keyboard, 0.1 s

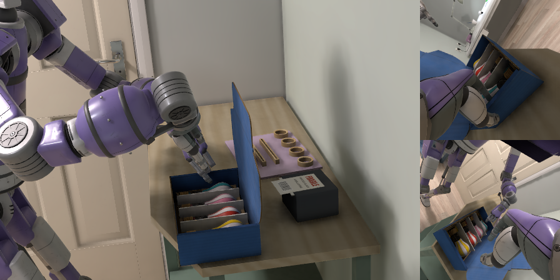R -72 544 1195, 39 91 16, -37 0 93, 18, tips 15 24 125, 15 70 126, 6 43 74, -10 40 66. L -73 744 1531, 42 91 5, -12 0 99, 17, tips 15 -24 125, 15 -70 126, 6 -43 74, -10 -40 66. Base. Camera 815, -3 39 92, 100 9 0

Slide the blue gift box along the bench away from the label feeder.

R> x1 L> x6 thumb 0 -6 0 index 0 6 0
